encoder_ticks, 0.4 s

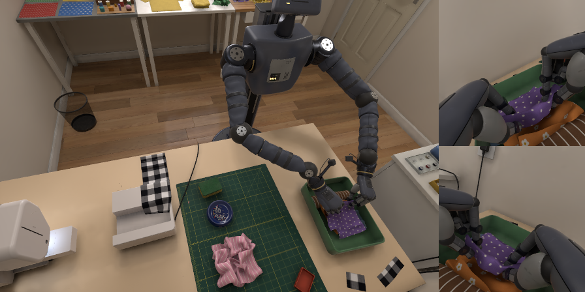R joints 61 11 -74 61 23 -29 68, 727 59 814, 28 44 -86, 93 11 36, 0, tips 13 36 125, 17 49 125, 6 45 63, -10 43 56, -22 42 51. L joints 63 35 -78 70 58 -18 36, 727 132 812, 27 -41 -87, -91 18 -36, 0, tips 14 -37 125, 17 -52 126, 7 -45 63, -11 -43 56, -22 -42 51. Torso joints 629. Base. Camera 874 -573 1677, -54 23 -81, 28 96 8
2745,2171,1205,2745,2315,1713,2823,0,13,36,125,17,49,125,6,45,63,-10,43,56,-22,42,51,2767,2447,1160,2841,2710,1843,2454,0,14,-37,125,17,-52,126,7,-45,63,-11,-43,56,-22,-42,51,629,0,0,2048

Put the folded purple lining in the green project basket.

2735,2173,1213,2754,2290,1714,2833,0,17,61,116,21,26,113,6,45,63,-10,43,55,-22,42,51,2754,2451,1171,2849,2683,1848,2468,0,17,-63,115,22,-26,114,7,-45,63,-11,-42,56,-22,-42,51,629,0,0,2048
